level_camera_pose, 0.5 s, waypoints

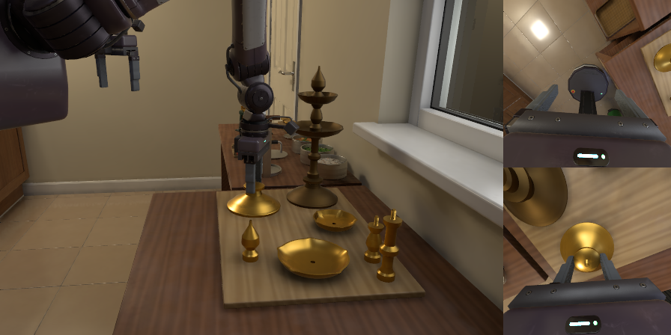R 8 338 916, -1 100 1, -27 0 -96, 48. L -338 125 1064, 0 100 0, 84 0 -55, 110. Base. Camera 409, 0 31 95, 100 -1 0
R502585479499600501473500404048 L415531516500600500584500445110 B500500500

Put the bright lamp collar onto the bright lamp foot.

R502585479500600501473501404068
